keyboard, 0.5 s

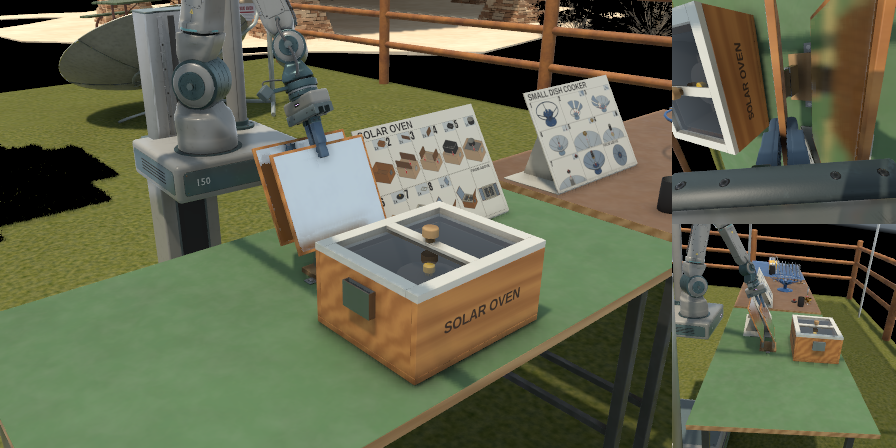R -38 397 1331, 27 90 -34, -56 43 71, 6. Base. Camera 656, -1 39 92, 100 2 0

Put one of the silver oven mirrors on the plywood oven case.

> a5 r65 s12 q3 j1 x6
